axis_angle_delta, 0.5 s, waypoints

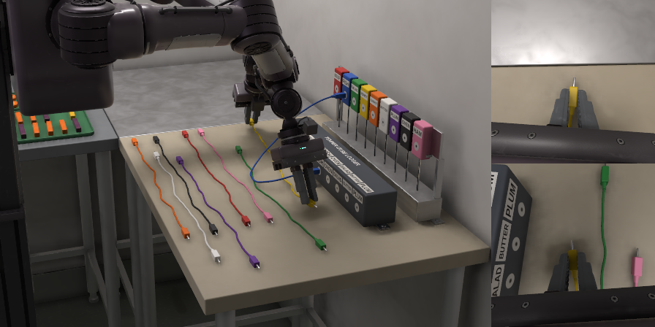R 534 -128 36, 8 -46 -88, -99 -17 0, 11. L 586 381 32, 6 47 -88, 99 -12 0, 11. Base. Camera -126 -1575 812, 31 86 -40, 94 -33 0

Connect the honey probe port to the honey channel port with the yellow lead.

right position: -9.9 2.4 5.2; rotation: 0.09 -0.09 0.99 22.0; gripper: 0.0
left position: -10.0 -0.4 2.9; rotation: 0.00 0.00 -1.00 23.0; gripper: 0.0
base: 0.0 0.0 0.0
